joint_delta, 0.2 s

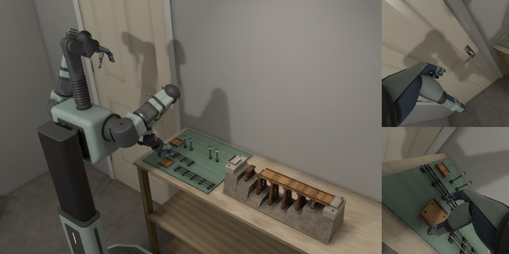R joints 105 6 37 130 60 50 34, 386 -123 896, 0 0 -100, 100 -5 0, 71, tips 12 -3 105, 20 81 106, 5 81 105, -8 34 55. L joints 161 -14 -54 100 -58 -28 6, 482 328 1309, 0 0 -100, -100 0 0, 81, tips 13 10 103, 18 -89 104, 3 -89 105, -11 -90 102. Torso joints 824. Base. Camera -820 -1270 2092, 67 53 -52, 59 -80 -6

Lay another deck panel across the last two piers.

R498501498497496501495501t500500500i500500500m500501500r500500500 L500501500500500500500500 B500500500
